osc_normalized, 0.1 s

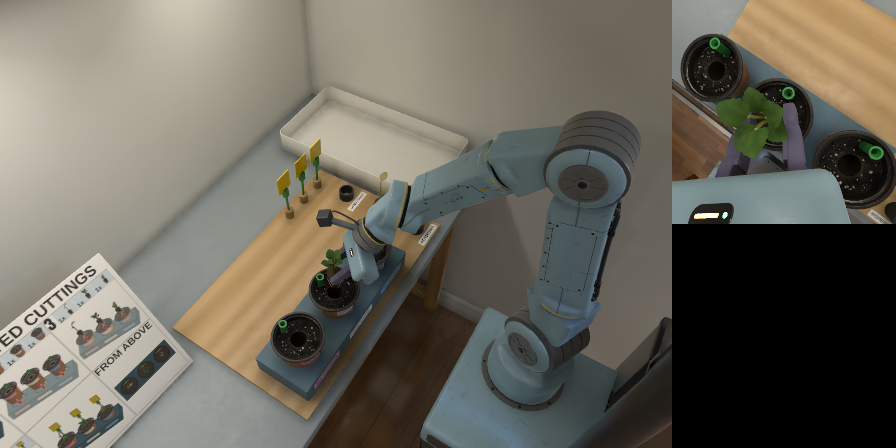R 455 105 968, 49 47 -74, 69 -72 1, 28. Base. Camera 114 556 1797, 37 -50 -78, -83 -55 -4

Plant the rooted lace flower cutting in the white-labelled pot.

[0.002, 0.011, -0.024, 0.000, 0.000, 0.000, 0.35, 0.000, 0.000, 0.000]
